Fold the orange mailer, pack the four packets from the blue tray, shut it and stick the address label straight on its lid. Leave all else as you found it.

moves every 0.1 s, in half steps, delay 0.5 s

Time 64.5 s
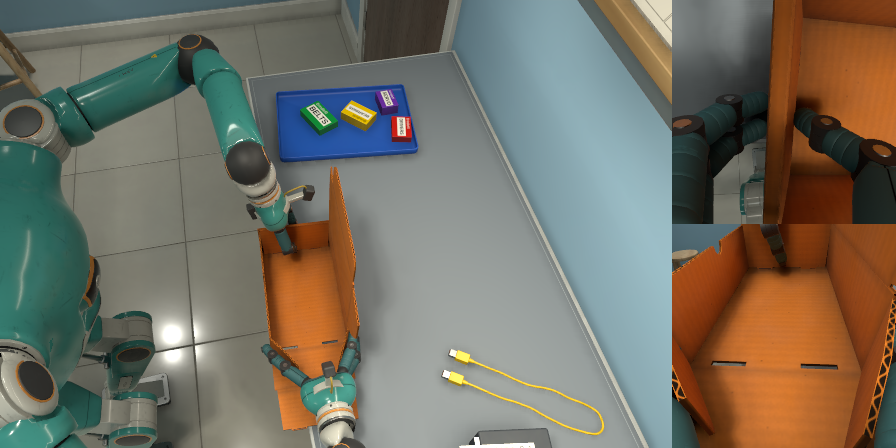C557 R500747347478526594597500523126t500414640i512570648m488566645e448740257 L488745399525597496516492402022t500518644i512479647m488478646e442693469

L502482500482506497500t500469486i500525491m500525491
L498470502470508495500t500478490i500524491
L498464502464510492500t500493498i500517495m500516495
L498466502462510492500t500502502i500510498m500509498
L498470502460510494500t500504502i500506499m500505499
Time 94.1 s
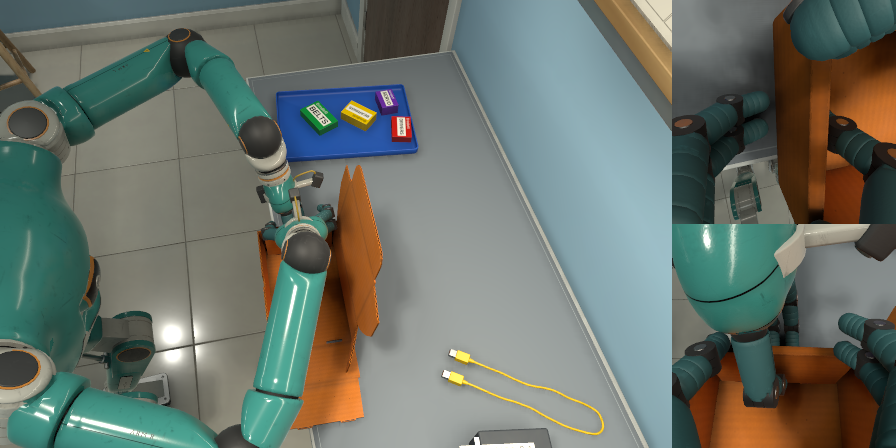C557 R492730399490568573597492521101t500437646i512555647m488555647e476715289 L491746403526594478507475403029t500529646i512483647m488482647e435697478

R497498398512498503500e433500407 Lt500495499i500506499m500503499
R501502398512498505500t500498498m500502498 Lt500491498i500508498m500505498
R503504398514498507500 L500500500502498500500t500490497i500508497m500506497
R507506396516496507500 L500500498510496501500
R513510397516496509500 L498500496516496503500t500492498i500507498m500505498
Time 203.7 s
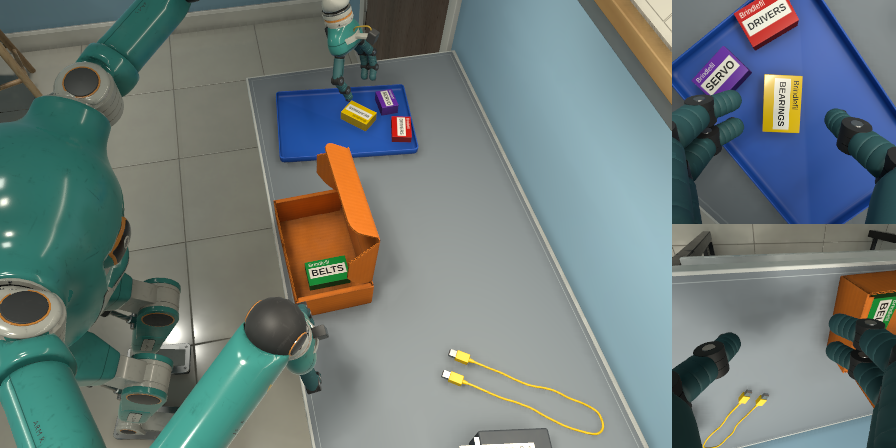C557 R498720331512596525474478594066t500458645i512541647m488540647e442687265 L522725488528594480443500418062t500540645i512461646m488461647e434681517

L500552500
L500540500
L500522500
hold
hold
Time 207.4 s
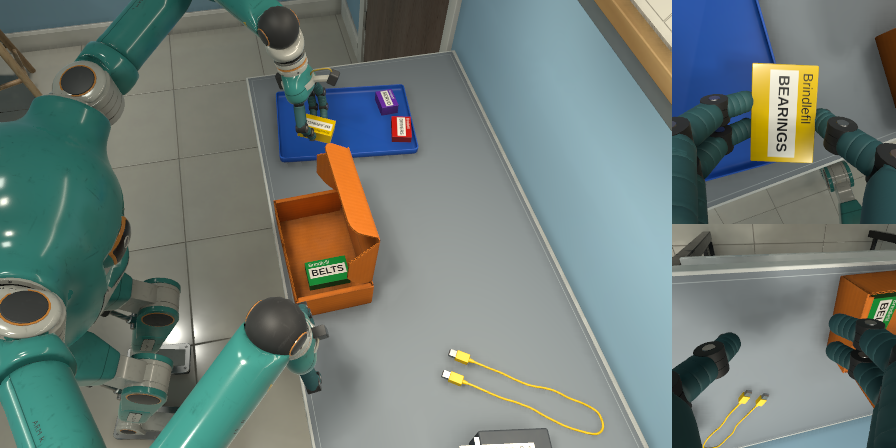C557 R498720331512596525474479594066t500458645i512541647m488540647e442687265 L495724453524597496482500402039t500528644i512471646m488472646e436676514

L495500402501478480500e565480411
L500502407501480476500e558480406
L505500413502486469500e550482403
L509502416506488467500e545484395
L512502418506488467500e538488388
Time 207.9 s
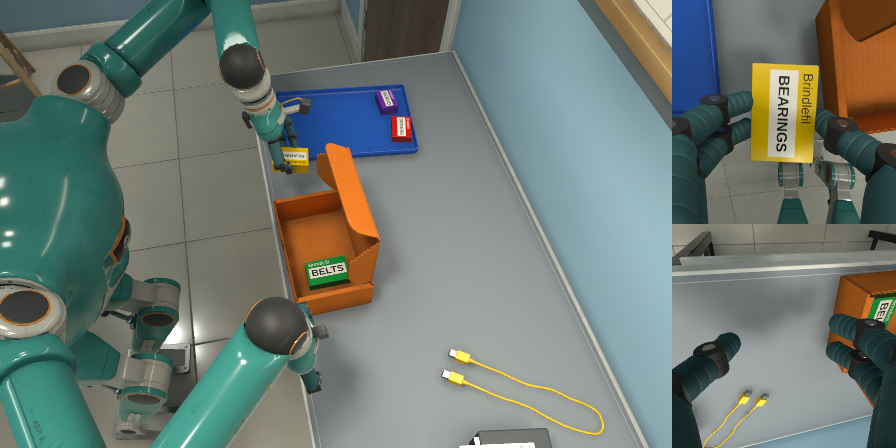C557 R498720331512596525474479594066t500458645i512541647m488540647e442687265 L486722430528596502505501400039t500528644i512471646m488472646e449673503

L509500430504492471500e526492404
L503500463502496484500e511496448
Le500494486
hold
hold
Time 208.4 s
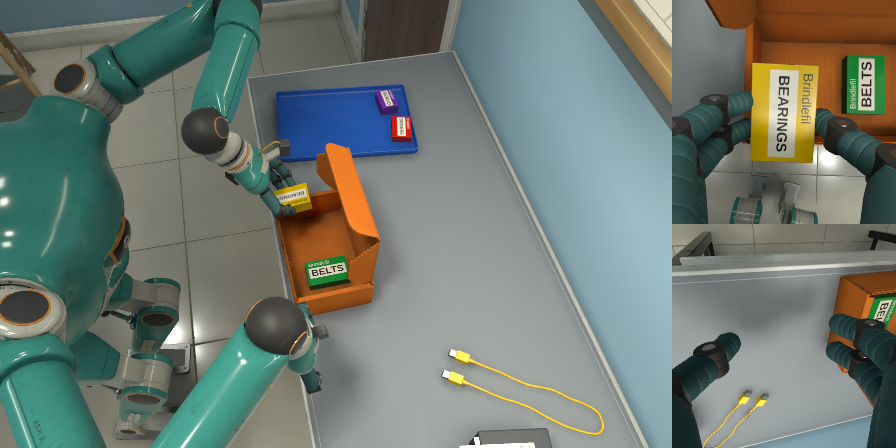C557 R498720331512596525474479594066t500458645i512541647m488540647e442687265 L488722404554583513522501402039t500528644i512471646m488472646e466667470

L521524507
L538548515499500504500
L534560516499500508500
L521560507497500510500
L515558504496500515500
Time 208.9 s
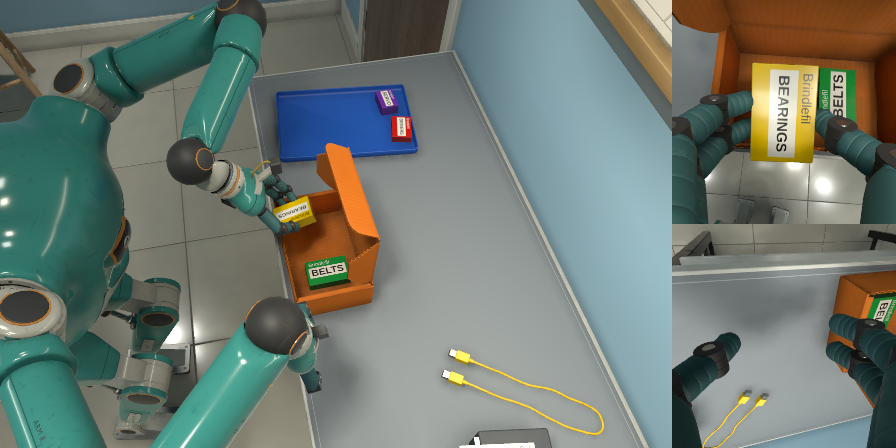C557 R498720331512596525474478594066t500458645i512541647m488540647e442687265 L489722399560579515524500403039t500528644i512471646m488472646e467666463

L513552504494500519500
L515542504493500523500
L516532502493502525500
L514526502495502521500
L508522503496500517500
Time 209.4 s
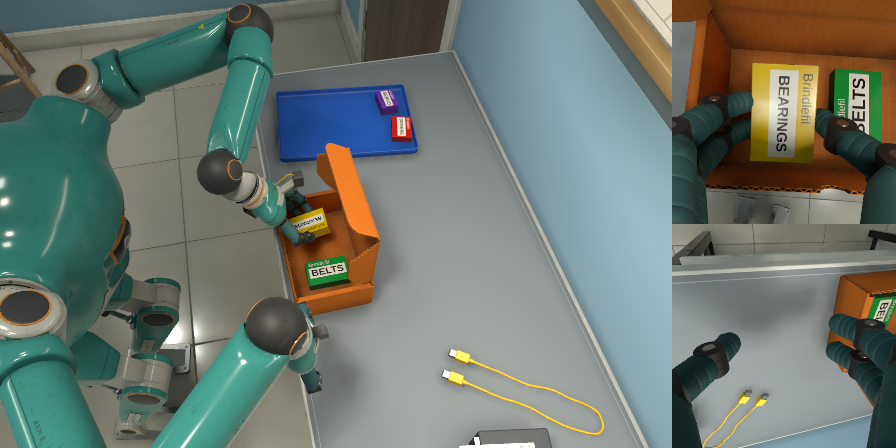C557 R498720331512596525474478594066t500458645i512541647m488540647e442687265 L496737402553584513524500403039t500528644i512471646m488472646e470676467

L504514501497500508500
hold
hold
L502500500
hold
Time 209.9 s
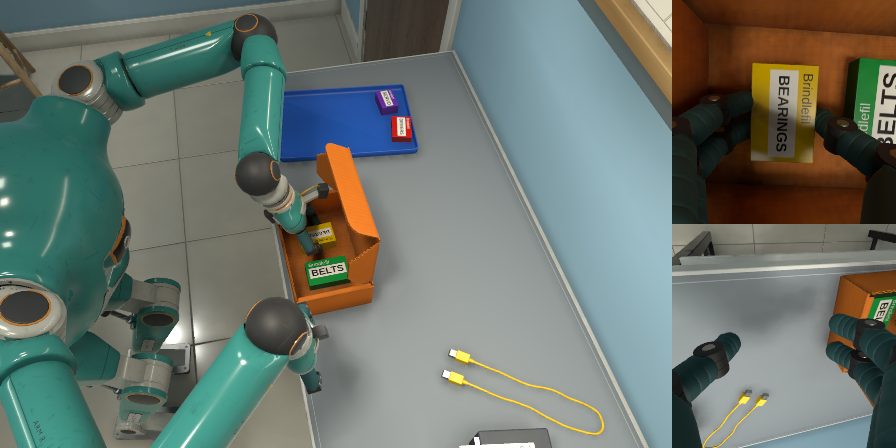C557 R498720331512596525474478594066t500458645i512541647m488540647e442687265 L499746402535593509524500403039t500528644i512472646m488472646e470683471

hold
hold
L500500500
hold
hold
hold
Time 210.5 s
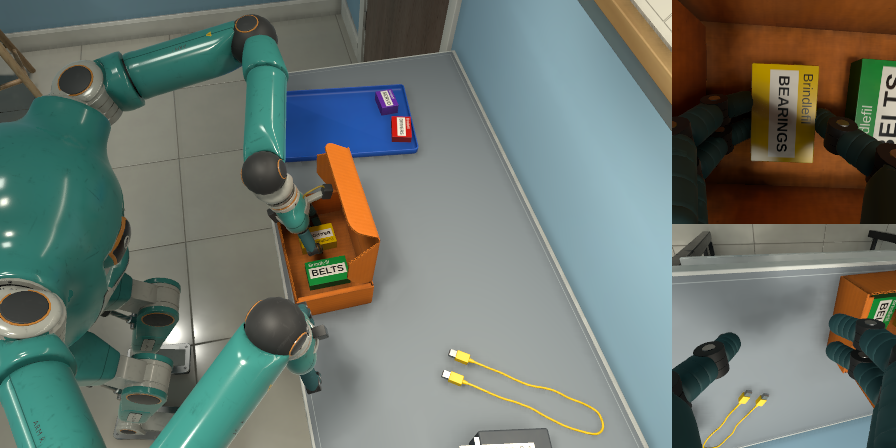C557 R498720331512596525474478594066t500458645i512541647m488540647e442687265 L499746402534594508524500403039t500528644i512472646m488472646e470683471

Lt500470488i500526491m500525491
Lt500485496i500513497m500512497
Lt500501500i500500501m500500501
Lt500502500i500498500m500498500
Lt500502500i500497500m500497500
Lt500503500i500496500m500496500
Lt500505500i500495500m500494500
Lt500505500
Lt500504501m500497500
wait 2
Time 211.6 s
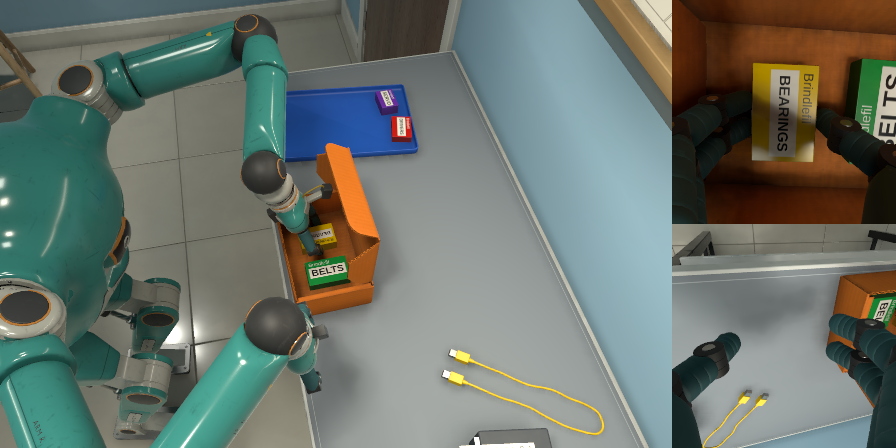C557 R498720331512596525474478594066t500458645i512541647m488540647e442687265 L499746402534594508523500403045t500531645i512469647m488469647e470683471

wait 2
L496494499503500494500
L490482499504500483500
L481472496507500475500
L477468497507498473500
L473458493507500475500
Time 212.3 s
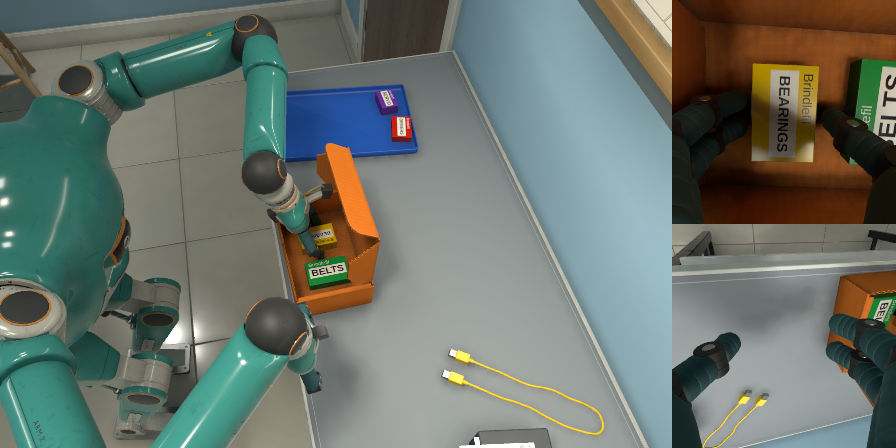C557 R498720331512596525474478594066t500458645i512541647m488540647e442687265 L499746402534594508523500403056t500537646i512465647m488464647e470683471

L469440492507500477500
L460426505503500490500
L451422528499500506500
L462442551495494521500
L484472565491486527500e469488573
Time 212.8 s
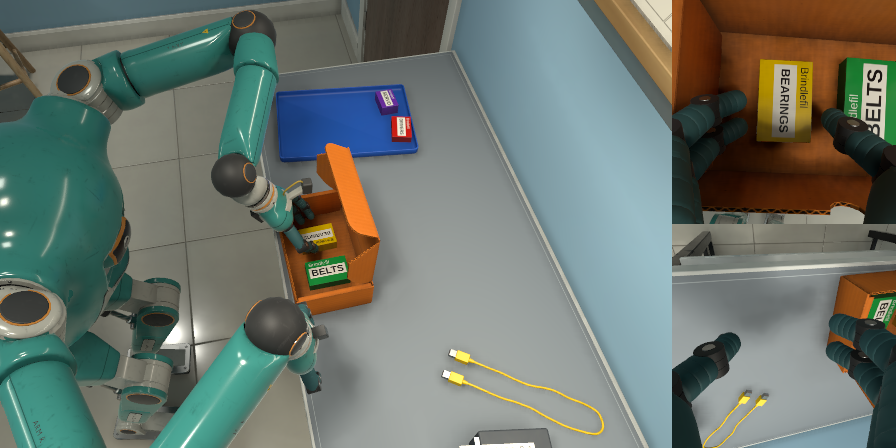C557 R498720331512596525474478594066t500458645i512541647m488540647e442687265 L495738402553584513524500403056t500537646i512465647m488464647e470677467

L497492571492480531500e469500573
L501498572492480531500e467508575
L504498576489476528500
L507498584490470519500
L509500588494466515500
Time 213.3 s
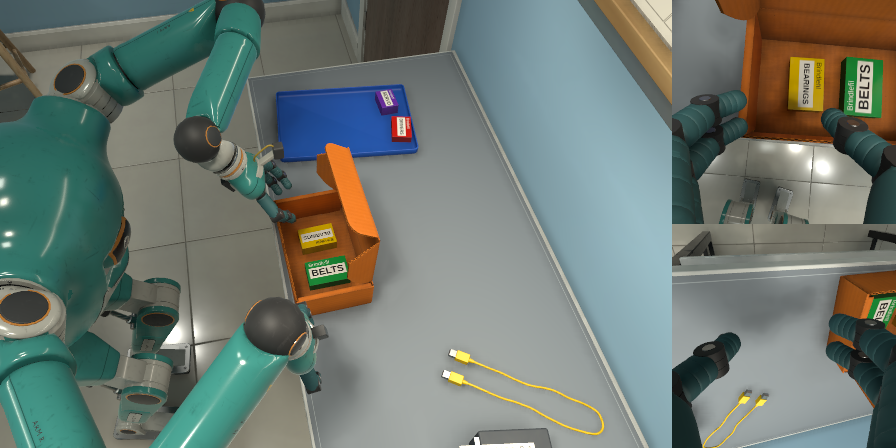C557 R498720331512596525474478594066t500458645i512541647m488540647e442687265 L485722411547588513528499404056t500537646i512465647m488464647e464669477

L509500586494466513500
L522500580495464509500
L541502571501464504500
L553504566504464499500
L559504563504462499500e497502504
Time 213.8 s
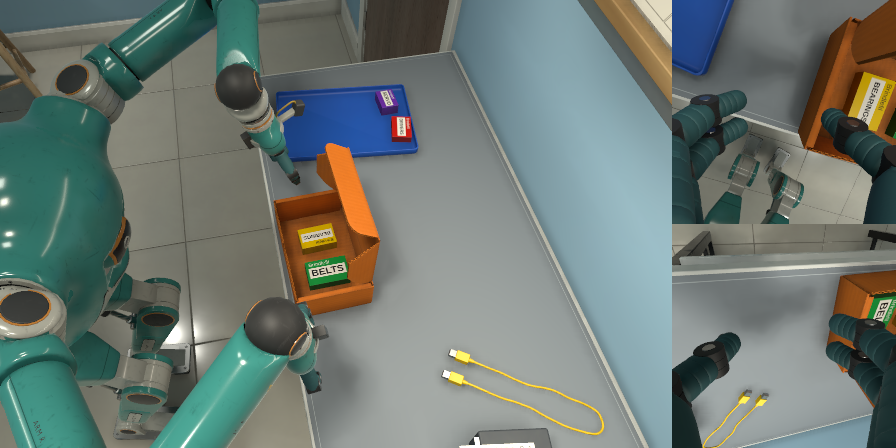C557 R498720331512596525474478594066t500458645i512541647m488540647e442687265 L486722433522597513552500415056t500537646i512465647m488464647e454672496

L560504563506462499500e502498498
L561502563506464497500
L558504561506464497500
L558504561506462497500
L560504563506462497500
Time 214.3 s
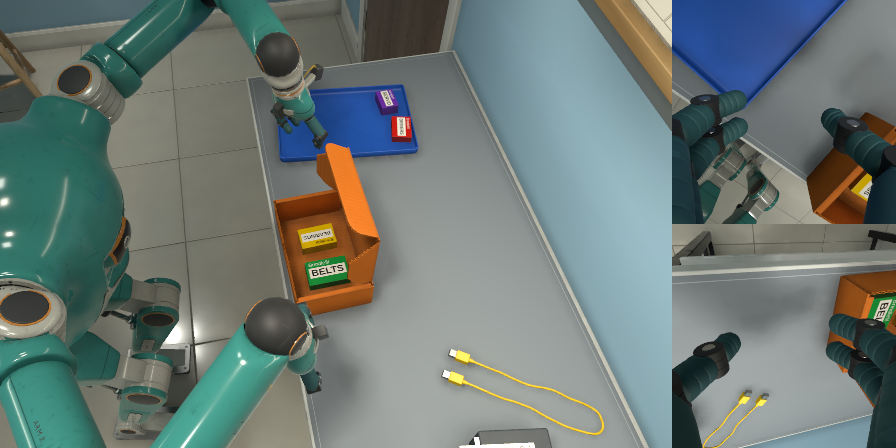C557 R498720331512596525474478594066t500458645i512541647m488540647e442687265 L497723452513597518578501438056t500537646i512465647m488464647e449674503

L561504563506464497500
L560504561506464497500
L560506561506464497500
L561506563506462497500
L561504563506462497500
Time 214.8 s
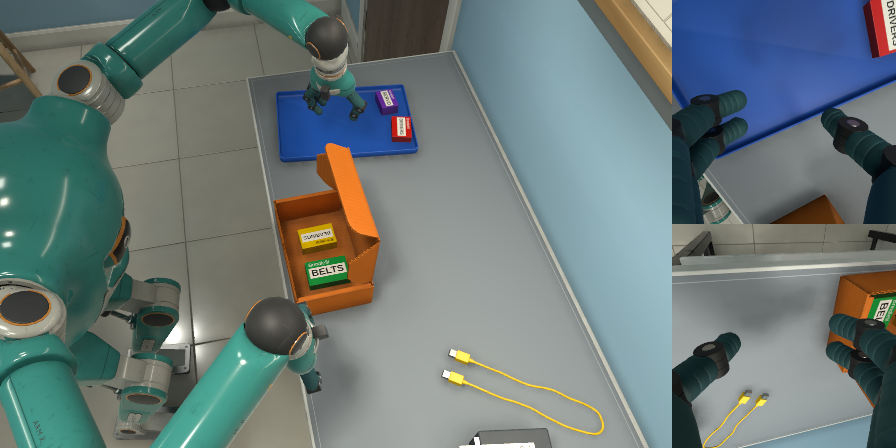C557 R498720331512596525474479594066t500458645i512541647m488540647e442687265 L513723470506596527595503469056t500537646i512465647m488464647e452676501

L552504556504468498500
L540504547504474498500
L536504542504476498500
L526502529504482498500
L511500511504492499500
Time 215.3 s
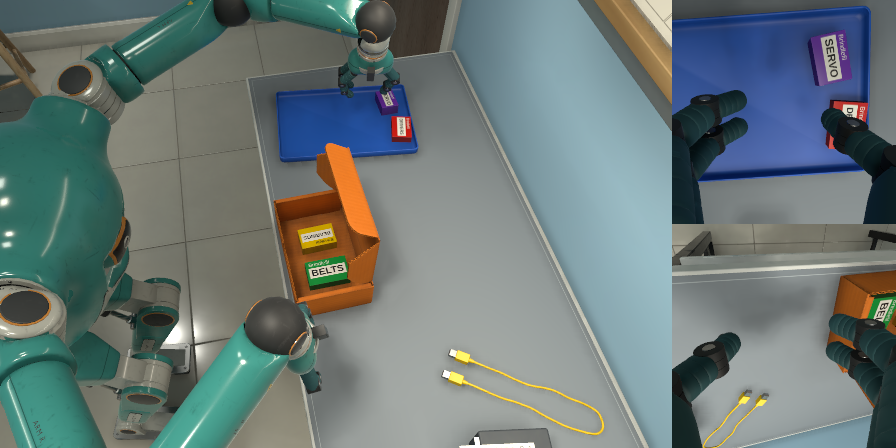C557 R498720331512596525474479594066t500458645i512541647m488540647e442687265 L530725488497595532600502505056t500537646i512465647m488464647e461678490

hold
L502500500
hold
hold
L506536501t500499500i500501500m500501500
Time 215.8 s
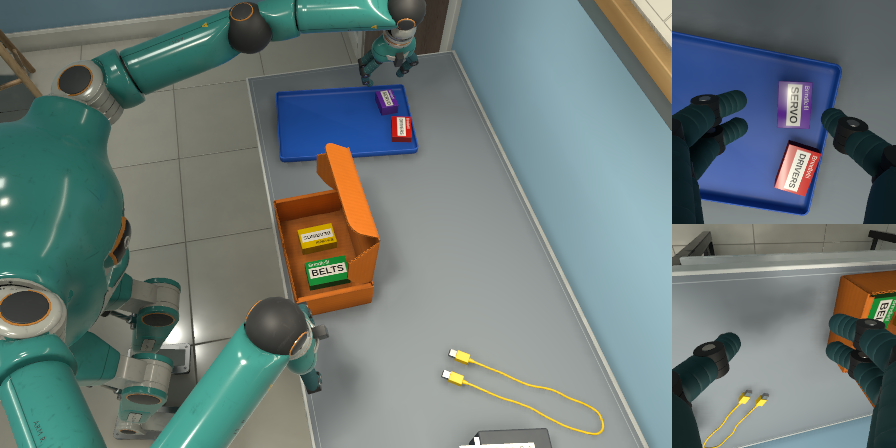C557 R498720331512596525474479594066t500458645i512541647m488540647e442687265 L537725497491594533597501524056t500537646i512465647m488464647e468681476

L511570505
L510576503
L506564501
L504554499
L502546500
L500526500
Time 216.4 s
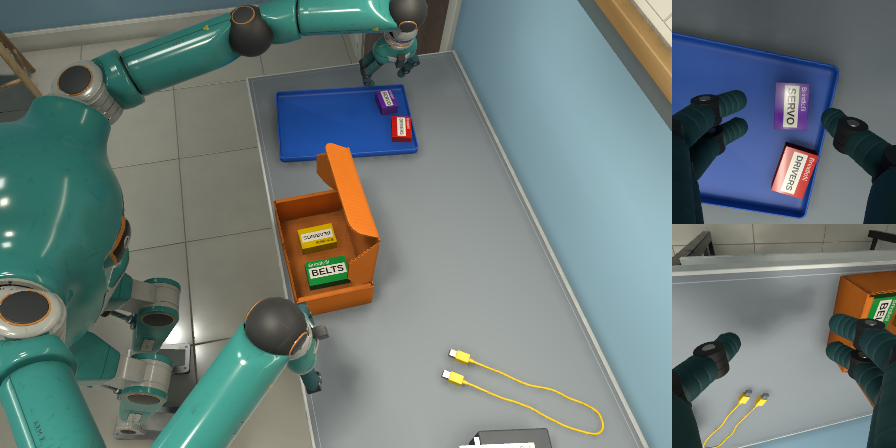C557 R498720331512596525474478594066t500458645i512541647m488540647e442687265 L538730497492594534597500523055t500537646i512465647m488464647e469685476

L500508500
hold
hold
Lt500491500i500508500m500508500
L502498500t500488500i500512500m500512500
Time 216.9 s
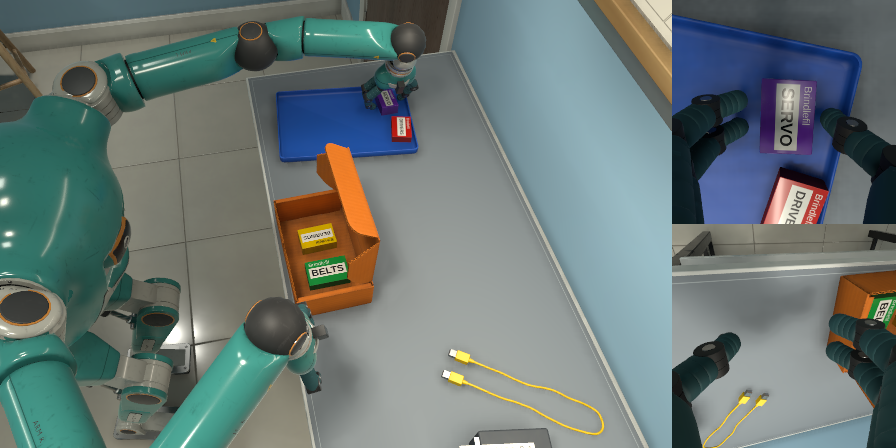C557 R498720331512596525474478594066t500458645i512541647m488540647e442687265 L539746497491594534597501523054t500536646i512465647m488465646e470692477

Lt500488500i500512500
Lt500495499i500503500m500503500
Lt500485495i500511497m500509497
L500500502t500473489i500520493m500519494
Lt500468485i500526490m500525491
L498496500i500526490
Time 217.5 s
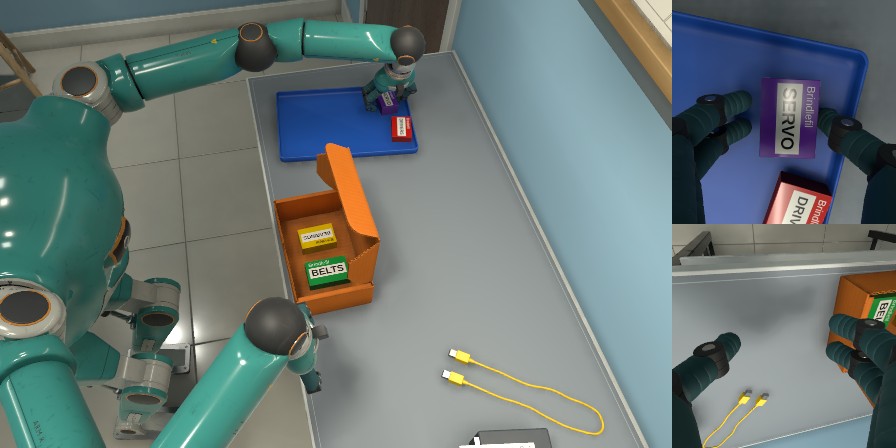C557 R498720331512596525474478594066t500458645i512541647m488540647e442687265 L539746497491594533597501523039t500528646i512473647m488472647e470692476

L498476500t500468485i500528490m500526491
L498454498m500527490
L490432487498510498500
L481422476496522499500
L465444466496528501500
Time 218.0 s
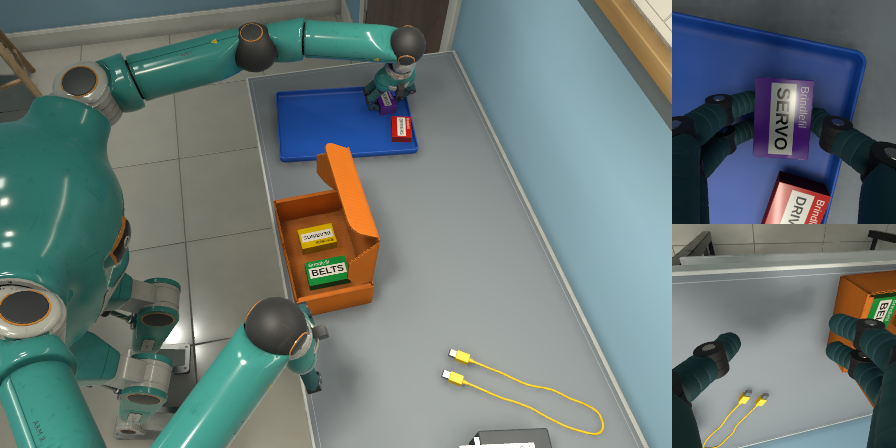C557 R498720331512596525474478594066t500458645i512541647m488540647e442687265 L539746498492594534597500523033t500524645i512474646m488474646e470691477

L454476454496530502500
L446488444496532502500
L441490437494534501500
L437490433494536503500e463480541
L437490433494536503500
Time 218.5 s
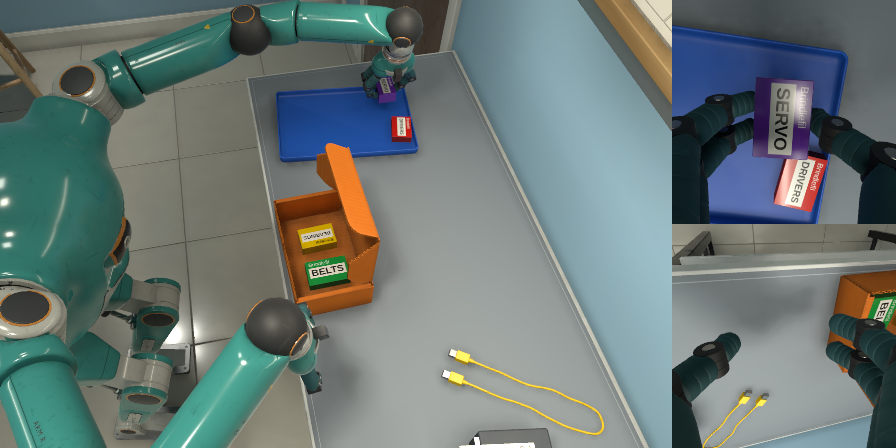C557 R498720331512596525474478594066t500458645i512541647m488540647e442687265 L536730494496594533599500513033t500524645i512475646m488474646e464682486

L437490433494536503500
L437490433494538503500
L437490433494538503500
L437490433495536505500
L439490433497536504500
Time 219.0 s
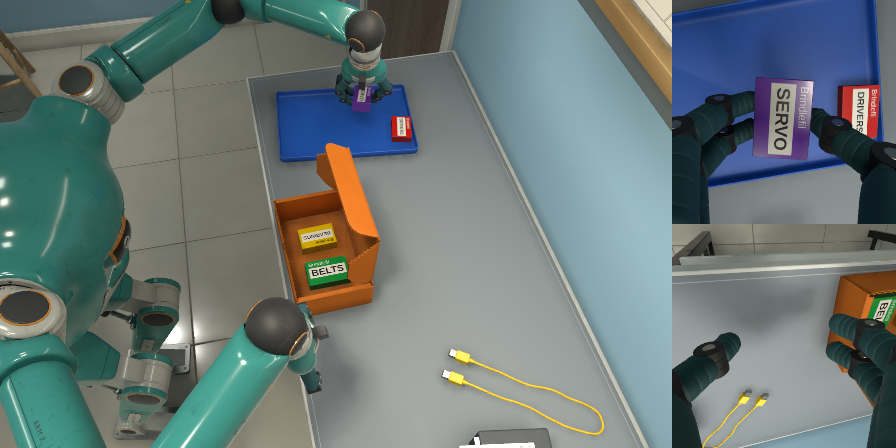C557 R498720331512596525474478594066t500458645i512541647m488540647e442687265 L521727478505595529598501480033t500524645i512474646m488474646e453677499

L439490433496538502500
L437492433494538503500
L437490435494536503500
L447492432498536500500e508484485
L462496424501536496500
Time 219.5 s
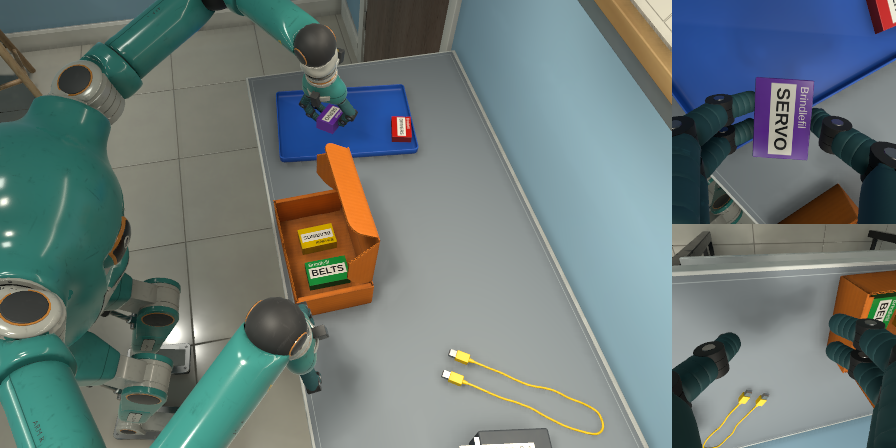C557 R498720331512596525474478594066t500458645i512541647m488540647e442687265 L504724459512597522585501448033t500524645i512474646m488474646e449675503

L477498418503534494500
L487500415505534491500
L495500412506530487500
L502500407508524483500
L510500402508518481500e543484410
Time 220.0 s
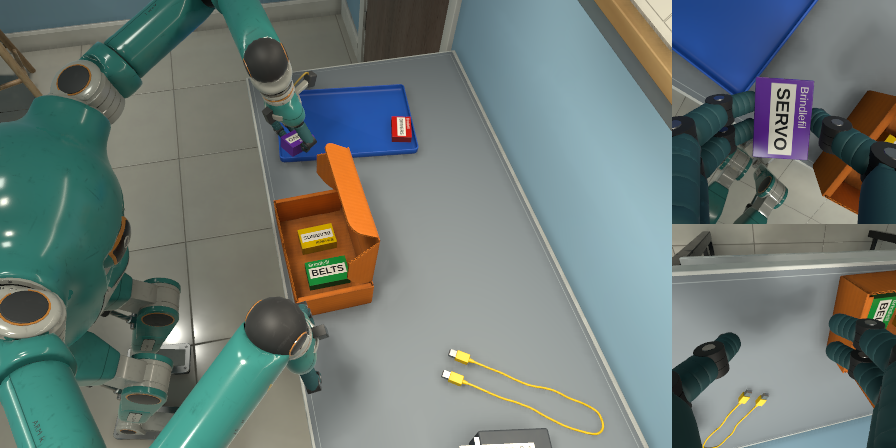C557 R498720331512596525474478594066t500458645i512541647m488540647e442687265 L489722443518597515564500423033t500524645i512474646m488474646e449673502

L517502399507514479500e538484400
L521502396507512477500e533488395
L521502396507512477500
L521500398507512477500
L521502398507510477500
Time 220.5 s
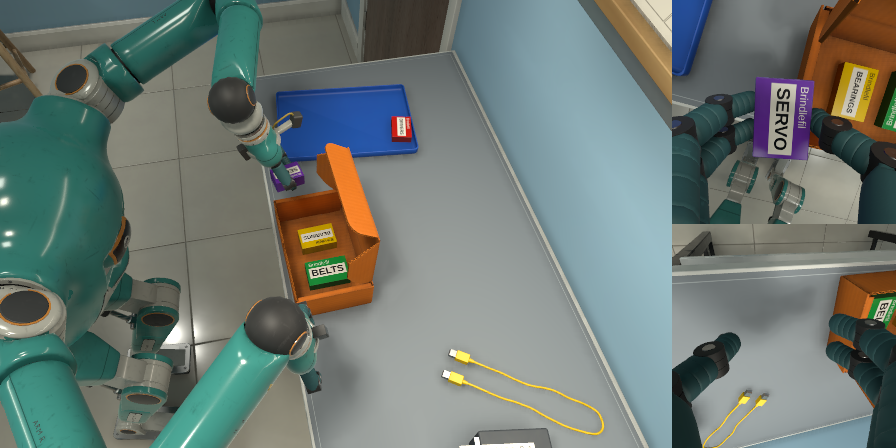C557 R498720331512596525474479594066t500458645i512541647m488540647e442687265 L486722416534593514537500407033t500524645i512474646m488474646e463669480

L516502421504508481500
L507500463
L501500494500502498500
hold
hold
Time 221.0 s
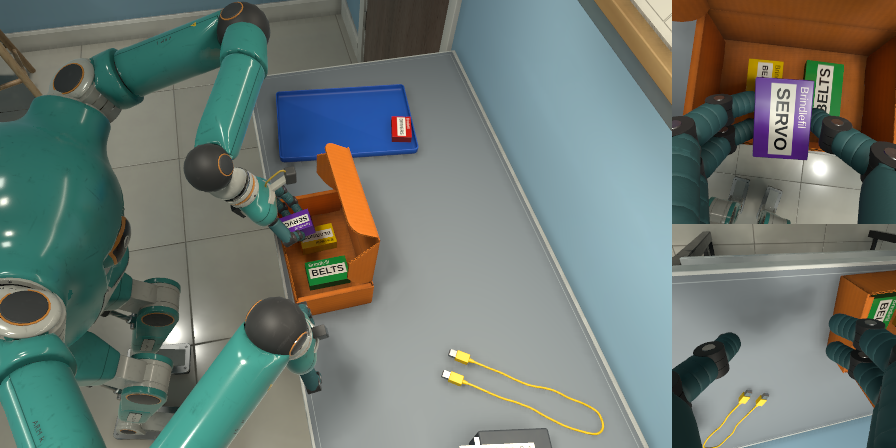C557 R498720331512596525474479594066t500458645i512541647m488540647e442687265 L493722388554583515527501404033t500524645i512474646m488474646e469668449

L523524507
L542552515499500504500
L538564513496500515500
L525560509493500523500
L521548505491500527500t500469486i500528489
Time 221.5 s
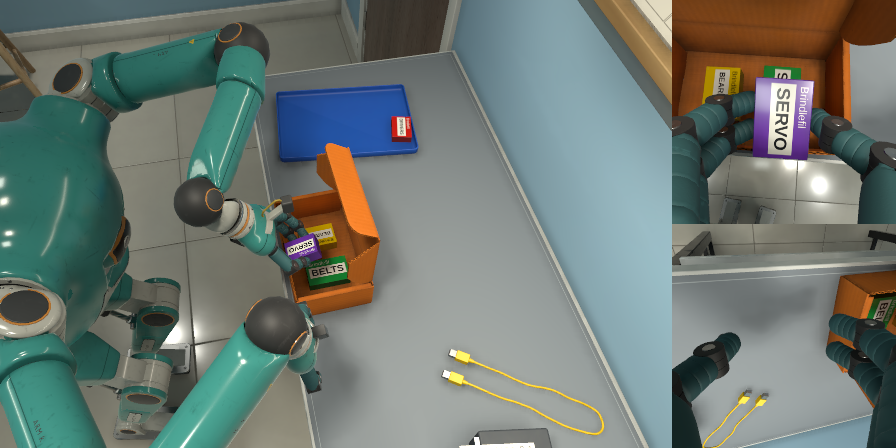C557 R498720331512596525474479594066t500458645i512541647m488540647e442687265 L494722380560579515524500403033t500524645i512474646m488474646e469668445

L519536504492500529500
L515530504493500525500
L510524503494502519500
L506514501
L502508500498500502500
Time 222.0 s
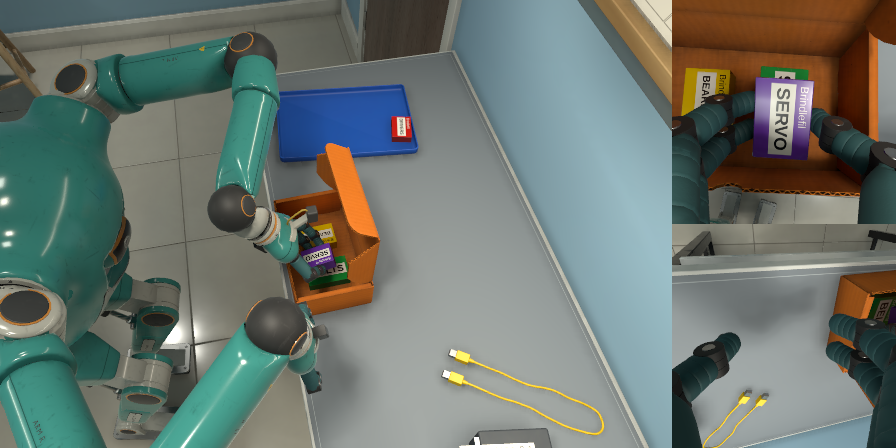C557 R498720331512596525474478594066t500458645i512541647m488540647e442687265 L502736383549586512524500403033t500524645i512475646m488474646e473678450

hold
hold
L502500500
hold
hold
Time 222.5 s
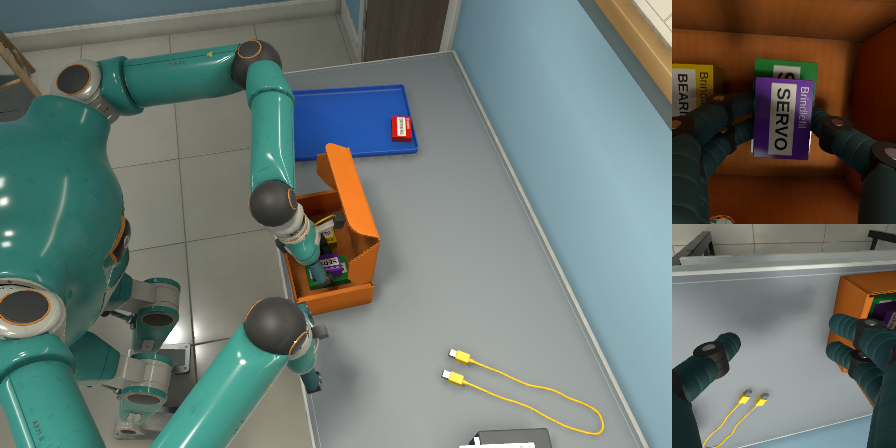C557 R498720331512596525474479594066t500458645i512541647m488540647e442687265 L504742383534594508523500403033t500524645i512475646m488475646e473683452

hold
L500502500500500500500t500472488i500526490m500524491
Lt500487496i500512497m500511497
Lt500501500i500499500m500500501
Lt500502500i500498500m500498500
Lt500502500i500497500m500497500
Lt500502500i500496500m500495500
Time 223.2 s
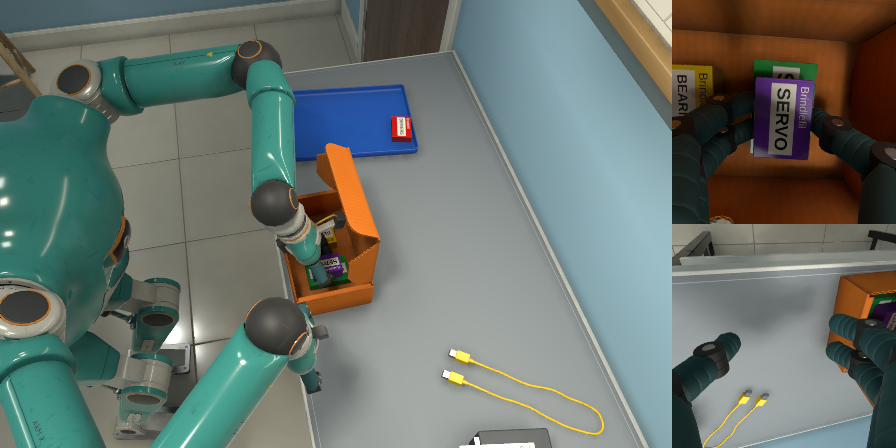C557 R498720331512596525474478594066t500458645i512541647m488540647e442687265 L505742383533594508524499403033t500524645i512475646m488475646e473683452

Lt500505500i500495500m500493500
Lt500506500m500492501
Li500497500m500491501
Lt500502500m500498500
Lm500501500
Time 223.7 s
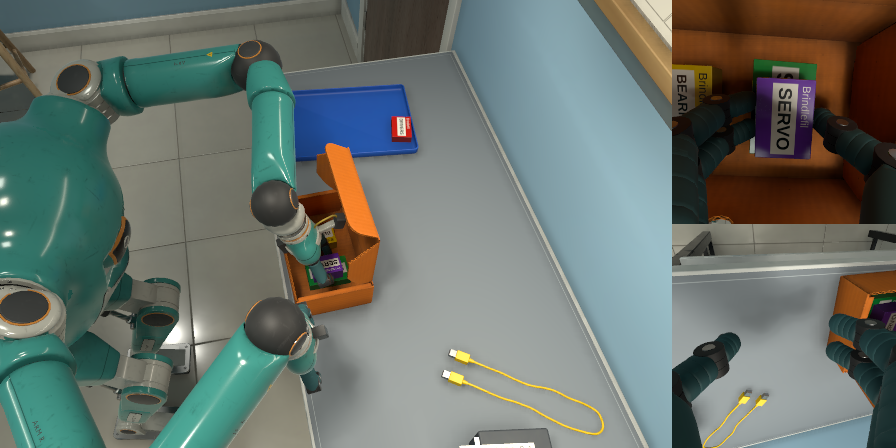C557 R498720331512596525474478594066t500458645i512541647m488540647e442687265 L505742383533594508524500403040t500529645i512472646m488473646e473683452

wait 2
L496492499503500494500
L490482497506500483500
L483476496505500477500
L481472496507500475500
L473468493507500473500
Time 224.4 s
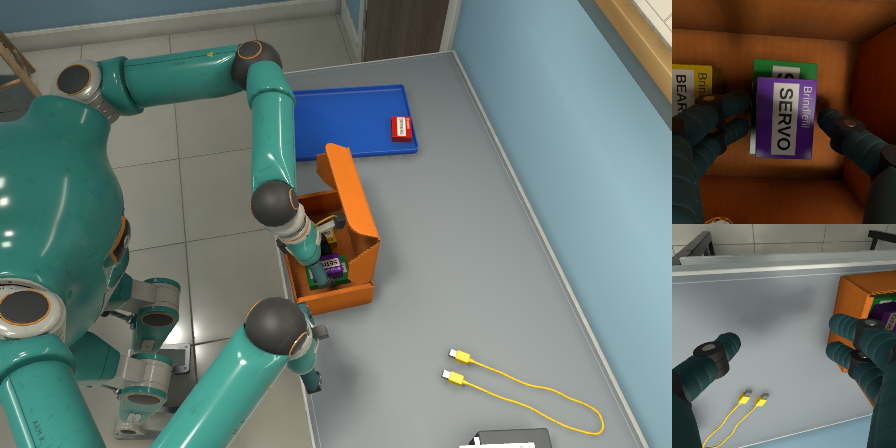C557 R498720331512596525474478594066t500458645i512541647m488540647e442687265 L505742383533594508524500403050t500534645i512467646m488466646e473683452

L464462490507500475500
L457448508
L451434528499498506500
L459448560496500517500
L473476586497502521500
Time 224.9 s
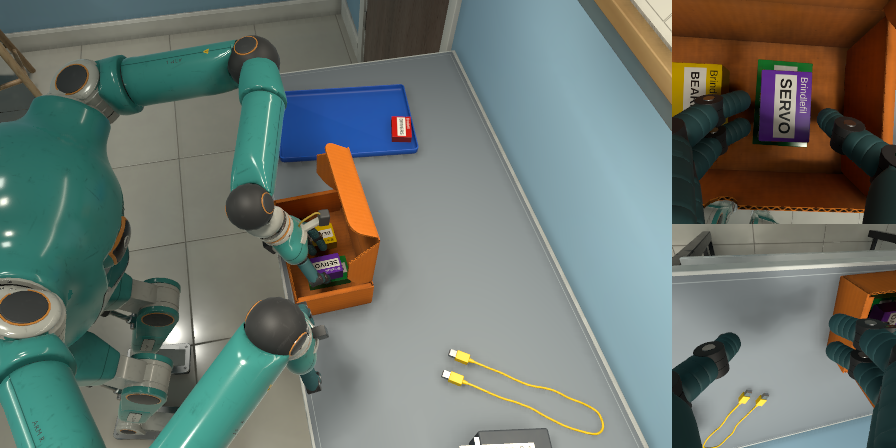C557 R498720331512596525474478594066t500458645i512541647m488540647e442687265 L501736383550586512523500403050t500534645i512467646m488467646e472676449

L483494601497502521500
L485498603495502521500e471506617
L485498603495502521500e460506614
L485498603497502521500e452508611
L493500604497504521500
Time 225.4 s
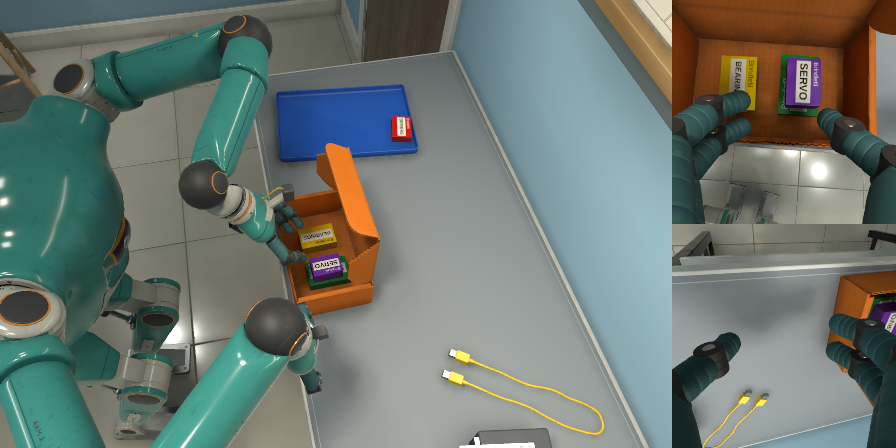C557 R498720331512596525474478594066t500458645i512541647m488540647e442687265 L490723391551585512523500403050t500534645i512467646m488467646e469669461

L501500603498506518500
L509498602498508518500
L513498599498508516500
L535500586499508510500
L567504568500508500500e475506523
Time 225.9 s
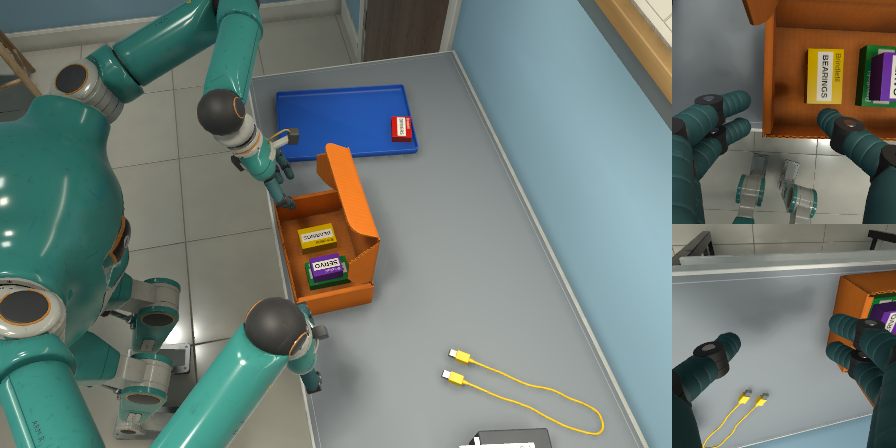C557 R498720331512596525474478594066t500458645i512541647m488540647e442687265 L486722419534594507521499402050t500534645i512467646m488467646e457672492

L584506558501508496500
L588504555501508494500
L588504555501508492500
L586504554501508492500
L586504554501508492500
